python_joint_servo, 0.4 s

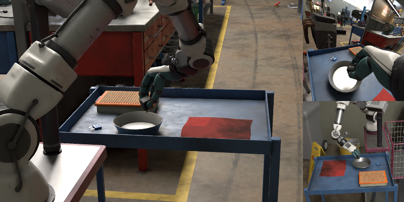R joints -41 43 21 97 -133 -56 83, 446 449 97, -40 -9 -91, -59 79 19, 23, tips 15 29 124, 22 66 126, 4 67 125, -12 60 122. Camera 727 -925 576, -18 93 -32, 98 18 -3
arm.servo_j([-0.708, 0.743, 0.372, 1.691, -2.314, -0.976, 1.452])
arm.gripper.move(0.023)
arm.move_thumb(0.015, 0.029, 0.124)
arm.move_index(0.022, 0.066, 0.126)
arm.move_middle(0.004, 0.067, 0.125)
arm.move_ring(-0.012, 0.060, 0.122)

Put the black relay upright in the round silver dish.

arm.servo_j([-0.775, 0.766, 0.312, 1.683, -2.285, -0.998, 1.711])
arm.gripper.move(0.008)
arm.move_thumb(0.017, 0.049, 0.117)
arm.move_index(0.021, 0.053, 0.122)
arm.move_middle(0.005, 0.059, 0.122)
